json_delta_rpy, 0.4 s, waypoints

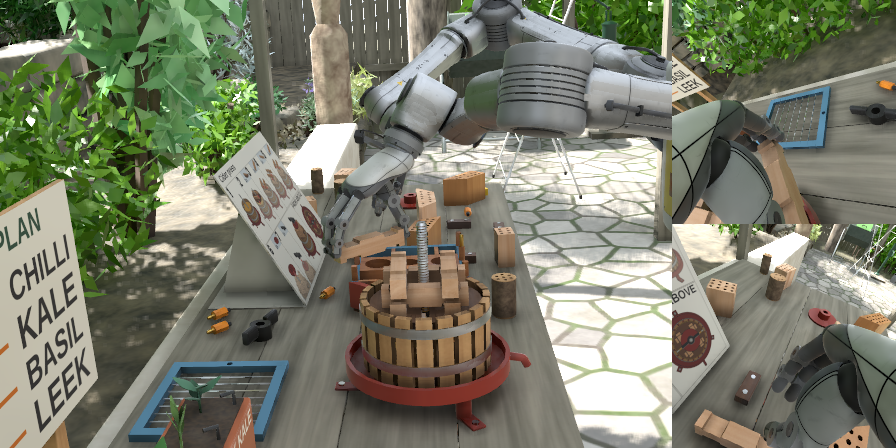R 536 -537 116, 26 -7 -96, -26 -97 0, 30, tips 15 28 134, 26 74 135, 7 74 135, -11 43 71. L 639 -82 195, 0 0 -100, -93 -36 0, 104, tips 8 13 130, 26 -116 133, 7 -119 131, -12 -123 129. Base. Camera 834 1142 602, -11 -95 -29, -99 14 -7

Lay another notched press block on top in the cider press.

{"right": {"position": {"x": 10.2, "y": 7.7, "z": 4.4}, "grip": 0.38, "thumb": {"thumb_x": -1.0, "thumb_y": -5.0, "thumb_z": 0.0}, "index": {"index_x": 0.0, "index_y": 5.0, "index_z": 0.0}, "middle": {"middle_x": 0.0, "middle_y": 5.0, "middle_z": 0.0}, "ring": {"ring_x": 0.0, "ring_y": 0.0, "ring_z": 0.1}}, "left": {"position": {"x": -26.8, "y": 113.7, "z": 98.3}, "rotation": {"roll": 0.1, "pitch": -0.9, "yaw": -21.3}, "grip": 0.96, "thumb": {"thumb_x": 0.9, "thumb_y": -5.6, "thumb_z": 1.4}, "index": {"index_x": -0.1, "index_y": 0.3, "index_z": -0.2}, "middle": {"middle_x": 0.1, "middle_y": 10.3, "middle_z": 1.8}}, "base": {"forward": 0.0, "left": -0.1, "turn_left": 0.0}}
